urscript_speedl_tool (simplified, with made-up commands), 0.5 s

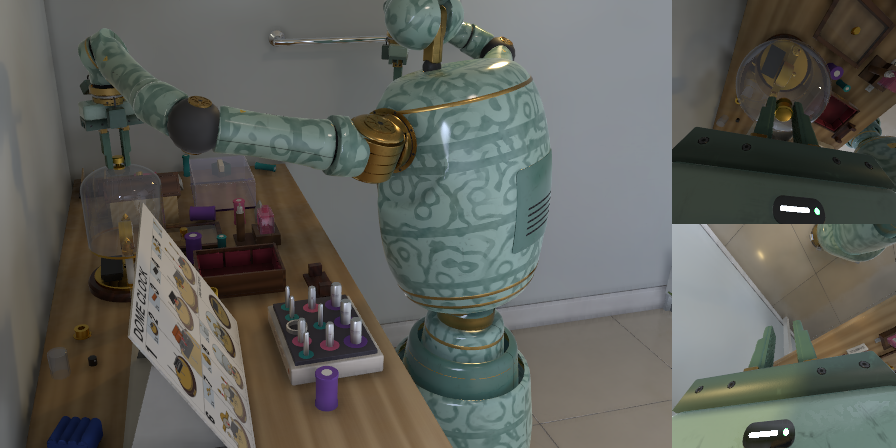R 172 463 1901, 0 100 -1, -14 -1 -99, 26. L -425 476 1329, 1 100 -1, 86 0 51, 23. Base. Camera 1493, 1 42 91, 100 -1 0

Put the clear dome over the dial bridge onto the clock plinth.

right: speedl(in_tool([0.000, 0.000, 0.000, 0.00, 0.00, 0.00]), a=5)
right: rq_move(195)
left: speedl(in_tool([0.002, -0.002, 0.109, 0.00, 0.00, 0.00]), a=5)
left: rq_move(254)
set_base([0.000, 0.000, 0.000])
